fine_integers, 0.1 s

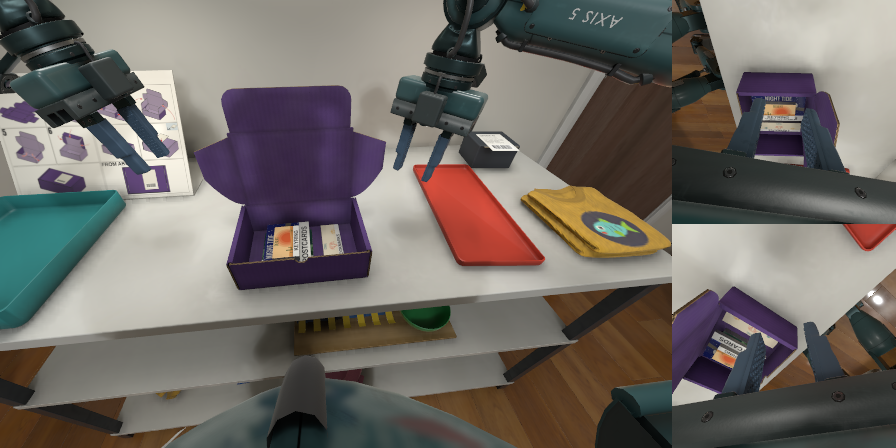R 460 -172 988, -2 14 -99, -65 -75 -10, 39. L 474 228 1021, -1 -28 -96, 98 -19 4, 37. Base. Head -6 42. Camera 112 -9 1190, 74 -8 -67, -10 -99 0
45983,-17235,98783,-28248,10444,1059,3921,47395,22847,102092,22556,18471,-2770,3686,0,0,0,-1045,7342

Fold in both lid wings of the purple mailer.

46839,-16787,101472,-26073,14241,1674,3621,50594,21745,102580,21457,19447,-3232,3686,0,0,1,-1042,7341
